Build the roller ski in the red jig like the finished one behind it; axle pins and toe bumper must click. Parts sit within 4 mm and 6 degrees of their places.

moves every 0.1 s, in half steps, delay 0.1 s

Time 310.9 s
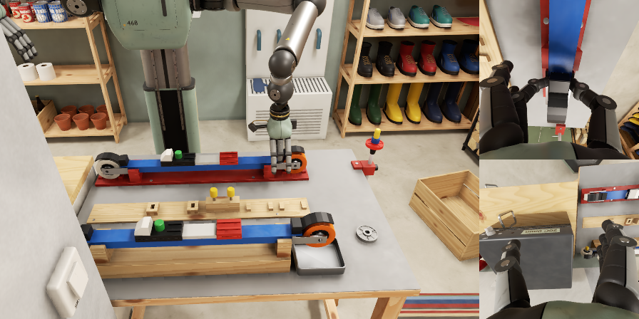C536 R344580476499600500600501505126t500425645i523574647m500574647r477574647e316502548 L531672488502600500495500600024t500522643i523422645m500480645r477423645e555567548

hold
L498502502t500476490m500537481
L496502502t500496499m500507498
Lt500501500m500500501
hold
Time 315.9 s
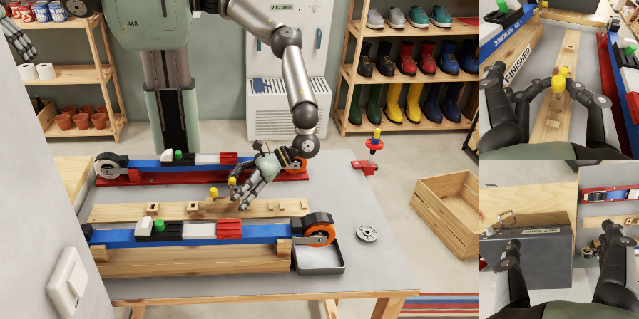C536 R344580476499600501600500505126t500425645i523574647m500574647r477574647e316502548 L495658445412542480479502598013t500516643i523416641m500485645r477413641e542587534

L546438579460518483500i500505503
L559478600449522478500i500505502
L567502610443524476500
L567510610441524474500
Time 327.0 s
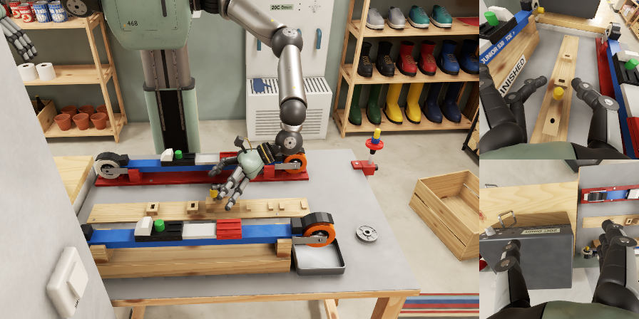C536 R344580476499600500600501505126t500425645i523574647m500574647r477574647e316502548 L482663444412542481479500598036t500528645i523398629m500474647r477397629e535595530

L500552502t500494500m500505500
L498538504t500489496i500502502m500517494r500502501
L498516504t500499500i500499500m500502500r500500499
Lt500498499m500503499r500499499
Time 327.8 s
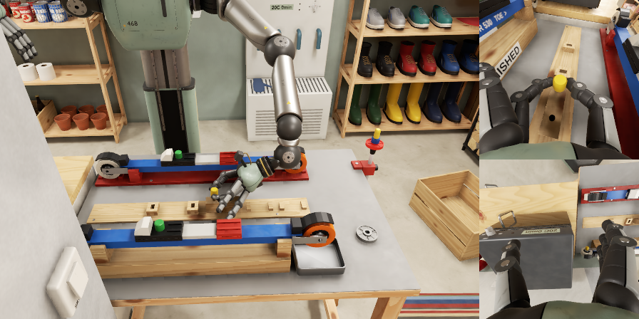C536 R343580476499600500600500505126t500425645i523574647m500574647r477574647e316502548 L482673444411542481479500598014t500518644i523404635m500486645r477401632e530599528

Li500504503r500506505
Li500503502m500550459r500507505
L502490502i500505503r500507505
L502474502
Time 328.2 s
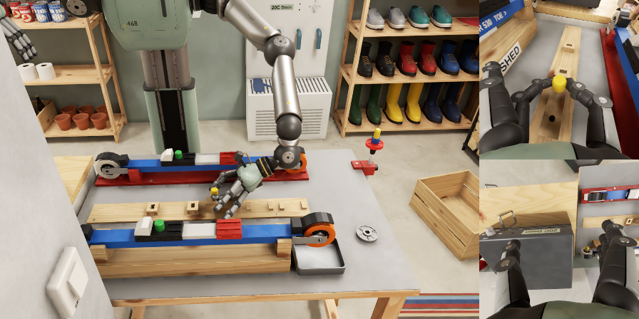C536 R343580476500600500600500505126t500425645i523574647m500574647r477574647e316502548 L482673444412543481479500598014t500517643i523409639m500485645r477408638e531598528

L500444502i500504502r500505503
L498414506i500504502
L477408523490506496500i500505503
L445422546474514487500i500505503r500503501
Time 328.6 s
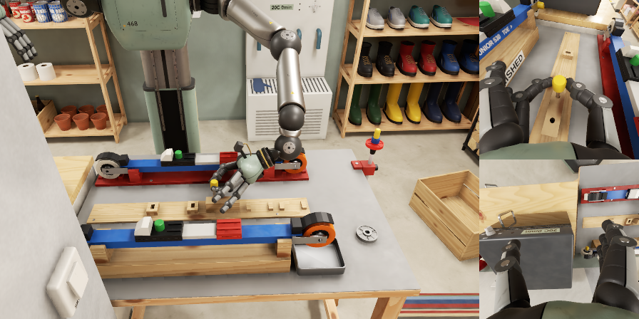C536 R344580476499600501600501505126t500425645i523574647m500574647r477574647e316502548 L482660445412543480479501598014t500517643i523415642m500485645r477414642e540592533

L416450568463520479500
L400480581457524475500i500502500r500504502
L393498585455524475500r500505502
L394502583455524477500i500501500r500505502
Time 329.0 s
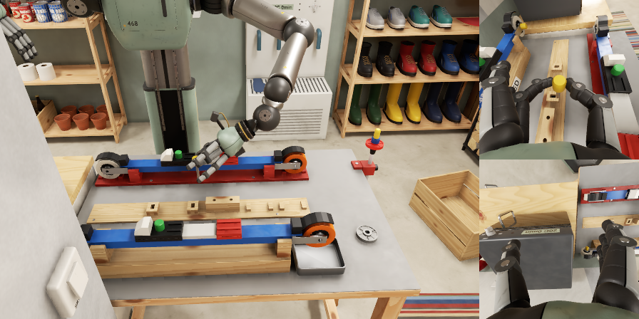C536 R344580477499600500600501505126t500425645i523574647m500574647r477574647e316502548 L464652459417552480497531595014t500517643i523420644m500485645r477418643e549589543

L393504585455526475500i500502501
L398504583455524475500
L395502585453524475500
L398502583455524475500
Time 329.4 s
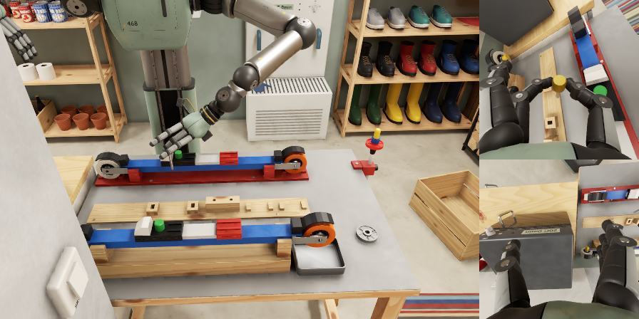C536 R344580476499600501600501505126t500425645i523574647m500574647r477574647e316502548 L441654477424560476522559578014t500517643i523422645m500485645r477422645e548591544

L395504585455524475500e465522463
L396504583455524475500e453528453
L398504583453524475500e440534446
L400506581455524475500
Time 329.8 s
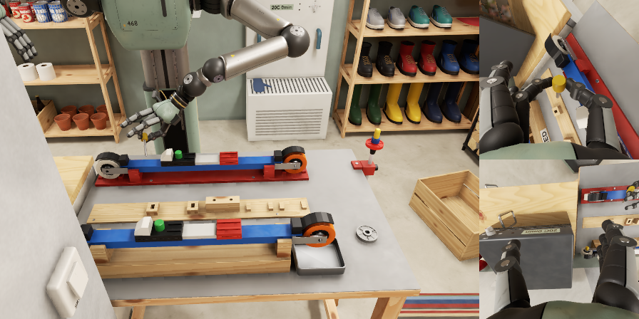C536 R343580476499600500600501505126t500425645i523574647m500574647r477574647e316502548 L417655495431565468547574547014t500517643i523422645m500485645r477422645e538597534

L400514579455524475500
L400524579455522477500
L418550566463518481500e412574485
L447582542476512487500e438562504
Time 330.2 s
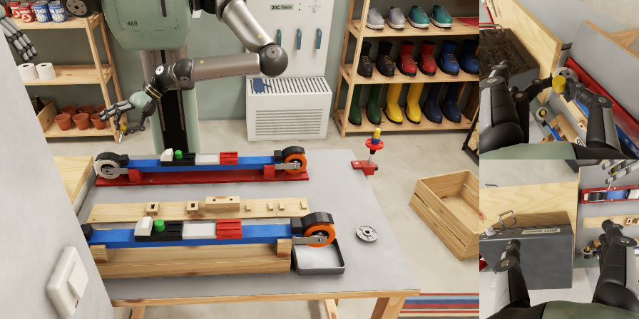C536 R343580476500600501600500505126t500425645i523574647m500574647r477574647e316502548 L395659512436564458566574512014t500517643i523422645m500485645r477422645e518612527

L475592519486506494500e464548513
L496572500e484526512
L504542488498500500500e496510506
L504516488
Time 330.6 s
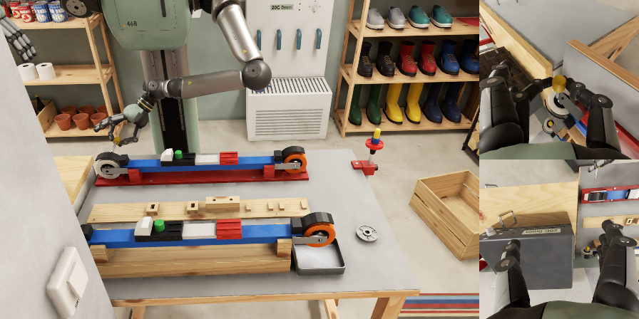C536 R343580476500600500600500505126t500425645i523574647m500574647r477574647e317502548 L390676515438564455570571503014t500517643i523422645m500485645r477422645e513619529

L502504492
L502498496
L502498498
hold
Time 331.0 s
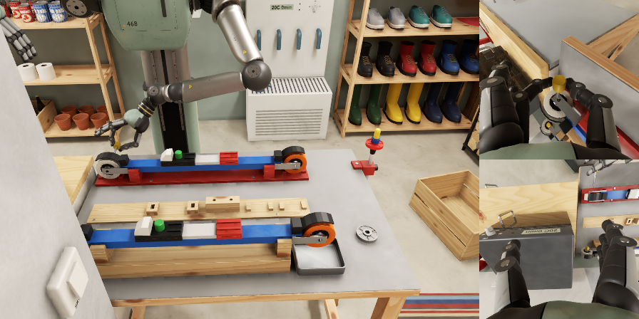C536 R343580476500600500600500505126t500425645i523574647m500574647r477574647e317503548 L391678513438564455571571503014t500517643i523422645m500485645r477422645e513619529

hold
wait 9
L502500502
L504500502
hold
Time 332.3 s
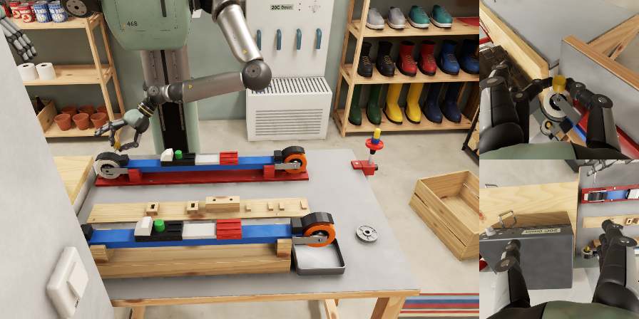C536 R343580476500600500600500505126t500425645i523574647m500574647r477574647e316503548 L391678513438564455571571503014t500517643i523422645m500485645r477422645e513619529

L502498504
hold
L500500500
L500506490494498500500
L503512482490498500500
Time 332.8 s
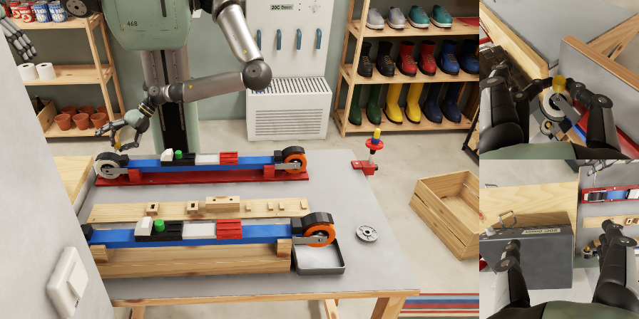C536 R343580476500600500600500505126t500425645i523574647m500574647r477574647e317503548 L391678512438564455570571503014t500517643i523422645m500485645r477422645e513619529

L503510480494498500500
L503502478
L503498478
L503498482
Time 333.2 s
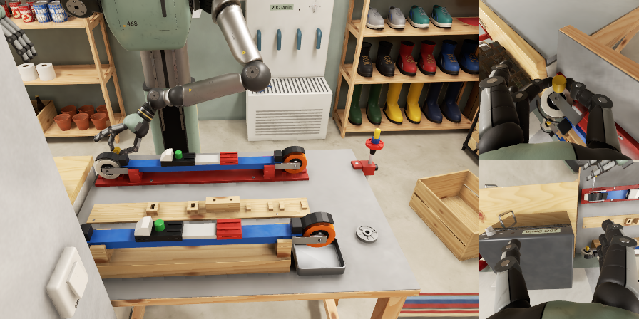C536 R343580476500600500600500505126t500425645i523574647m500574647r477574647e317503548 L391680507438562452571571501014t500517643i523422645m500485645r477422645e513619529

L502498490
hold
hold
hold
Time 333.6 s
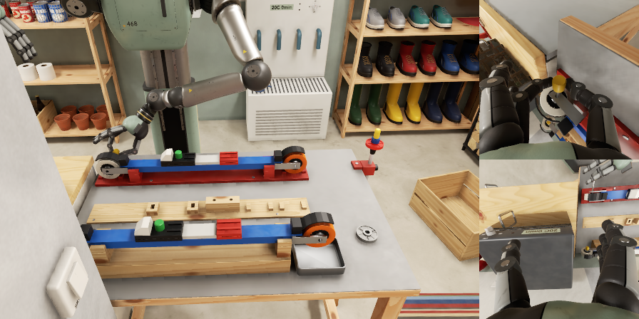C536 R343580476500600500600500505126t500425645i523574647m500574647r477574647e316503548 L391680505438562452571571501014t500517643i523422645m500485645r477422645e513619529

L502498488
L503498474t500472485m500542472e498486490
L503500468t500490496m500517493e498484488
L503500472t500501500m500501500
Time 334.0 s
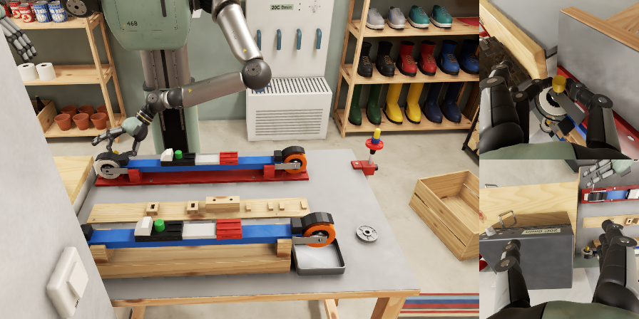C536 R343580476500600500600500505126t500425645i523574647m500574647r477574647e316502548 L391680501438562452571571501015t500517643i523422645m500485645r477422645e513617527

L503498478m500500501
Lm500500499
Lt500500499m500500499
Lt500502500m500498499
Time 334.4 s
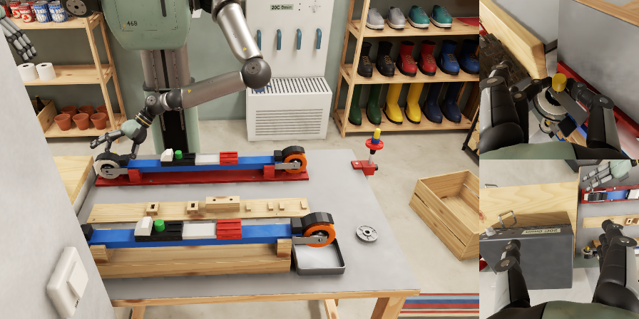C536 R343580476500600501600500505126t500425645i523574647m500574647r477574647e316502548 L391680498438562452571571501019t500519643i523422645m500483645r477422645e512616527

Lt500503500
L502498504
L502498514t500501500
L501498524i500498499r500498499
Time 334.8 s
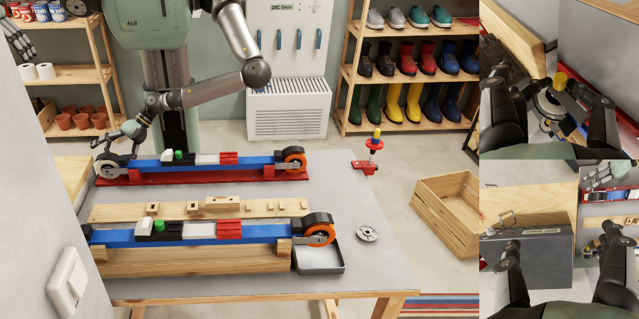C536 R343580476500600500600500505126t500425645i523574647m500574647r477574647e316502548 L391680499438562452571571501023t500521643i523422645m500481645r477422645e513616527

L501498530t500501501i500487493m500498501r500488494
L499498534t500502502i500476484m500498502r500476484
L499500534t500498501i500479486m500502501r500479486
L499498532t500497501
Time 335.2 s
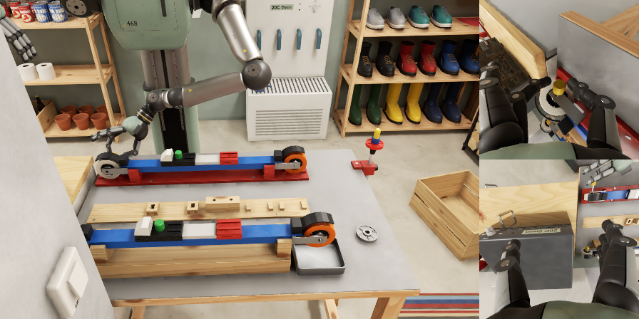C536 R343580476500600500600500505126t500425645i523574647m500574647r477574647e316502548 L391680505439562452571571501025t500522645i523402633m500480647r477402633e513619529

L499498520t500496500m500505500e498502500
Lt500496500m500504500e498496496
Lt500495500m500504500
L502500502m500505500
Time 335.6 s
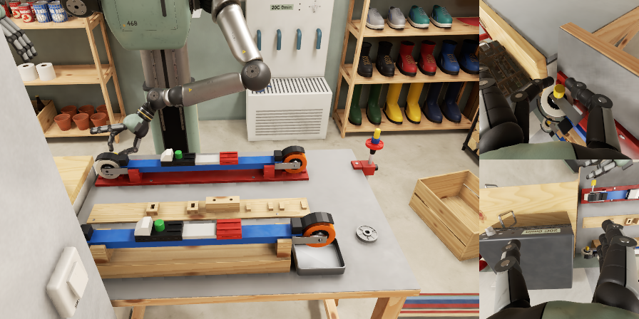C536 R343580476500600500600500505126t500425645i523574647m500574647r477574647e316502548 L391680507438562452571571501015t500518645i523397629m500485646r477397629e512619529

Lt500496500
Lt500495500m500505500
L502498492m500505500
L503498480t500495500m500505500
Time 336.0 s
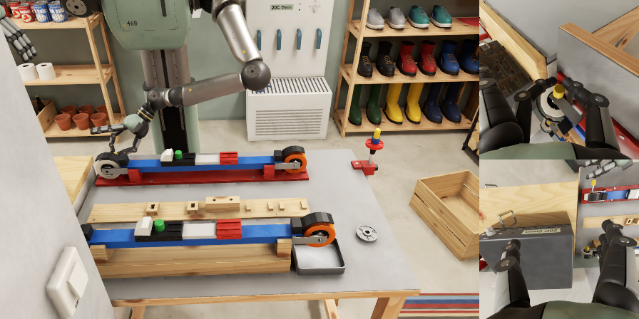C536 R343580476500600500600500505126t500425645i523574647m500574647r477574647e316502548 L391680507438562452571571501005t500513645i523397629m500490647r477397629e512619529

L503498472t500495500m500505500
L503500470t500495500m500504500
L503498462t500495500
L505496452t500486493i500502501m500524487r500502501
